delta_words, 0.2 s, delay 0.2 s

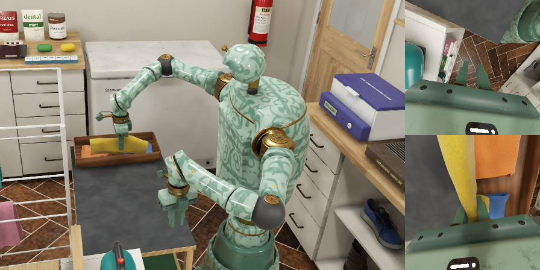R -259 1050 1680, -1 100 2, -30 -2 96, 20. L -1 963 1119, 1 100 1, 90 -1 44, 20. Base. Camera 1132, 4 50 87, 100 -8 0

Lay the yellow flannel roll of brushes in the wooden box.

R down 11 away 5 tipnear 5 tipright 1 close 5 L right 0 B500500500
